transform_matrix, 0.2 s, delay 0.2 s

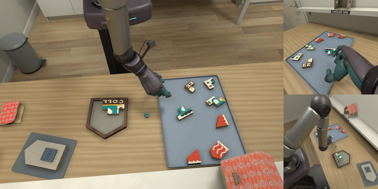R 402 179 78, -9 62 -78, 99 14 0, 32, tips 15 15 108, 16 79 108, 6 44 74, -10 40 66, -21 39 59. Base. Camera 856 9 750, -55 7 -83, 19 98 -4
matrix: -0.108 0.990 -0.089 0.402 0.773 0.140 0.618 0.179 0.625 -0.002 -0.781 0.078; gripper: 0.032; thumb: 0.015 0.015 0.108; index: 0.016 0.079 0.108; middle: 0.006 0.044 0.074; ring: -0.010 0.040 0.066; little: -0.021 0.039 0.059
base: 0.000 0.000 0.000

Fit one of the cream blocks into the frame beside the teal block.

matrix: -0.659 0.594 -0.462 0.391 0.483 0.805 0.345 0.267 0.576 0.004 -0.817 0.078; index: 0.015 0.079 0.108
